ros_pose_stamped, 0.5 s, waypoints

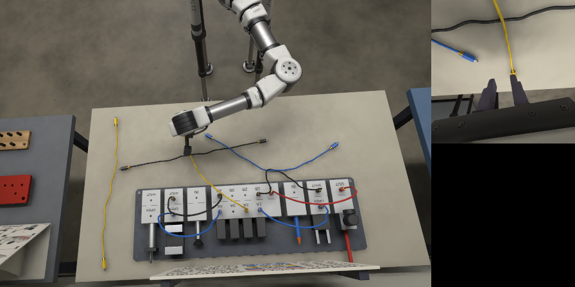R 657 -193 81, -33 -8 -94, 22 -97 0, 28. Base. Camera 1089 -66 1110, -33 -3 -94, 5 100 -4
pose: {position: {x: 0.6573, y: -0.1927, z: 0.0805}, orientation: {x: 0.978, y: 0.111, z: -0.173, w: 0.020}}
gripper: {position: 0.0276}
base: {forward: 0.0000, left: 0.0000, turn_left: 0.000}

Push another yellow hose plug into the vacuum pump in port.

pose: {position: {x: 0.6168, y: -0.2292, z: 0.0545}, orientation: {x: 0.946, y: 0.129, z: -0.296, w: 0.040}}
base: {forward: -0.0004, left: -0.0002, turn_left: 0.000}
